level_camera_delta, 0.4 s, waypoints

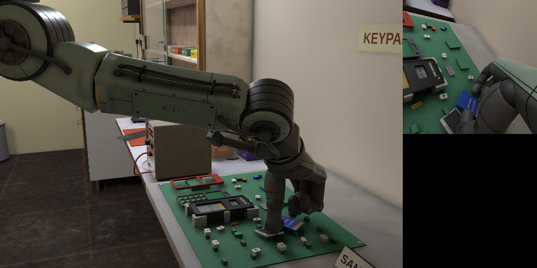R 151 335 626, 0 100 1, 63 0 78, 21, tips 22 29 129, 23 85 130, 8 53 89, -13 48 79. Base. Camera 342, 0 26 97, 100 1 0

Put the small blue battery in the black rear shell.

R500500500500500500493t500505500i500495500r500500500 B500500500
